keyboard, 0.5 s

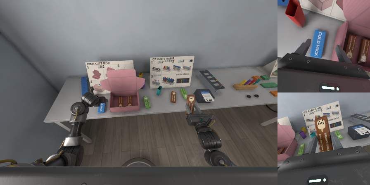R 335 538 330, 0 15 99, 100 1 0, 46. L -307 665 460, -6 85 52, 99 -1 11, 82. Base. Head 0 50. Camera 1619, 0 77 64, 100 0 0

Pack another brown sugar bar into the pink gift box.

R> x6 L> a11 f18 s2
